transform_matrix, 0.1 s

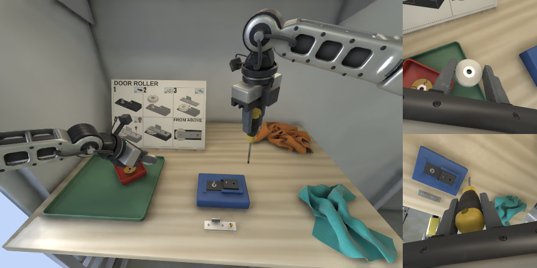R 463 -204 254, 8 -13 -99, 46 -87 15, 33. L 560 94 98, 46 -50 -73, -74 -67 0, 42. Base. Head -9 34. Camera 127 -14 473, 81 -13 -57, -16 -99 0
right matrix: 0.883 0.462 0.081 0.463 0.469 -0.874 -0.126 -0.204 0.013 0.149 -0.989 0.254; gripper: 0.033
left matrix: 0.494 -0.738 0.460 0.560 -0.543 -0.675 -0.500 0.094 0.679 -0.003 -0.734 0.098; gripper: 0.042
base: 0.000 0.000 0.000
head: -0.164 0.601

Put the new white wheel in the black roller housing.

right gripper: 0.023
left matrix: 0.399 -0.839 0.369 0.544 -0.612 -0.544 -0.575 0.056 0.683 0.003 -0.730 0.100; gripper: 0.032
head: -0.161 0.601
